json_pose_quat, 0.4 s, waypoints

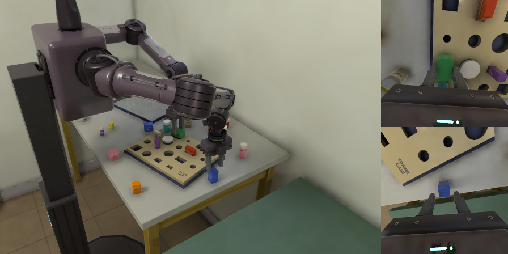R 407 -351 79, 0 0 -100, 100 -10 0, 44. L 445 -27 61, 0 0 -100, -97 -26 0, 34. Base. Camera -174 -1019 771, 49 71 -51, 83 -56 2
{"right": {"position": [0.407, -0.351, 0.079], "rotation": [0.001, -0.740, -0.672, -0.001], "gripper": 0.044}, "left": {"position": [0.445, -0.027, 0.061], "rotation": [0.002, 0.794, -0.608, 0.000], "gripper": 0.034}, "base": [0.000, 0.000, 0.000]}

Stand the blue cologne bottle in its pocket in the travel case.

{"right": {"position": [0.406, -0.348, 0.080], "rotation": [0.001, -0.738, -0.675, 0.001]}, "left": {"position": [0.444, -0.025, 0.062], "rotation": [0.003, 0.793, -0.609, -0.001], "gripper": 0.030}}
